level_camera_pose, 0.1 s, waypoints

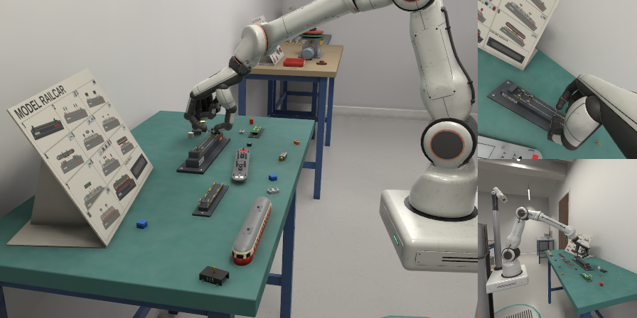R -79 425 1409, 1 100 0, -97 1 23, 8, tips 24 44 155, 26 85 156, 9 62 97, -14 58 86, -30 57 78. Base. Camera 485, 0 34 94, 100 0 0
R480606602501600500403501523008t500500500i500500500m500500500r500500500l500500500 B500500500

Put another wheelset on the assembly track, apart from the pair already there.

R480609612500600501403500524006t501502499i500498499m500500501r501500500l500500501
